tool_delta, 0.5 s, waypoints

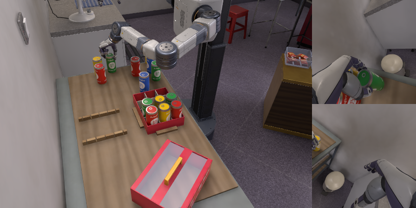R -287 515 1536, 0 100 0, -94 0 -34, 96, tips 15 -12 123, 21 106 124, 4 106 125, -13 107 122, -28 104 102. L -268 715 1232, 0 100 0, 91 0 -42, 45, tips 15 -16 125, 24 -77 126, 6 -76 125, -10 -40 63, -21 -39 57. Camera 1649, 0 66 75, 100 0 0

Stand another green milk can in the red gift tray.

R500500500 L487534415500500500485t501481497i499511498m499510497r500500495l500500496
